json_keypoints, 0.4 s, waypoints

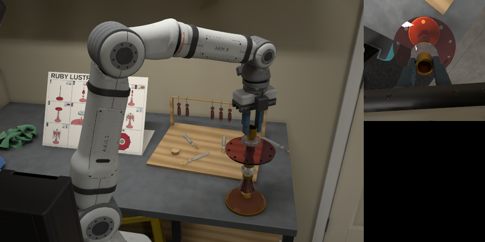R 376 -361 1093, 1 0 -100, 56 -83 0, 28. Camera -516 -348 1607, 85 18 -49, 20 -98 -2
{"arm": {"points": [375.1, -360.7, 1212.6, 362.4, -340.8, 1092.5, 389.3, -380.9, 1092.7]}}

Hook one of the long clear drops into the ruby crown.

{"arm": {"points": [375.0, -359.6, 1212.3, 358.1, -332.9, 1092.1, 393.3, -386.6, 1092.4]}}
